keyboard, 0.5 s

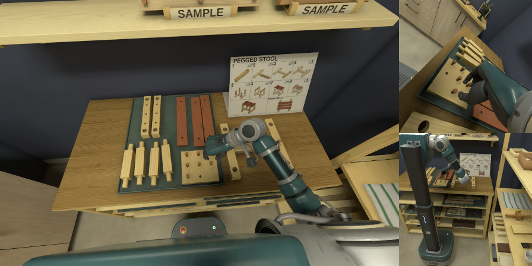R 51 624 254, -8 100 0, -99 -8 -7, 13, tips 15 27 125, 15 66 126, 6 44 75, -10 40 66, -21 39 60. Base. Head -4 59. Camera 1584, 0 86 51, 100 0 0

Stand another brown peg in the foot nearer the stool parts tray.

> f25 s1 k1 q1 l1
